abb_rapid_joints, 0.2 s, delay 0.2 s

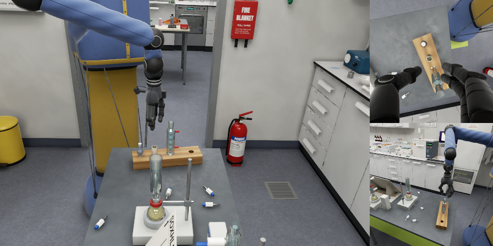R joints 100 14 -113 109 -66 6 36, 635 67 220, -6 3 -100, -84 54 6, 45, tips 0 -34 177, 15 33 178, -15 34 178. Torso joints 813. Camera 1770 -252 838, -82 33 -47, 36 93 4
MoveAbsJ [100.2,13.8,-113.2,108.8,-65.6,5.9,36.2], vmax, fine, tool0;
g_MoveTo 45.4;
Set_thumb [0.0,-34.4,176.8];
Set_index [15.2,33.2,178.2];
Set_middle [-15.2,33.7,178.5];
Set_torso [812.6];

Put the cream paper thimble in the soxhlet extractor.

MoveAbsJ [94.1,12.4,-117.4,104.7,-61.8,0.2,33.2], vmax, fine, tool0;
g_MoveTo 35.7;
Set_thumb [0.0,-30.1,176.8];
Set_index [15.2,28.2,177.7];
Set_middle [-15.2,27.7,177.9];
Set_torso [811.0];
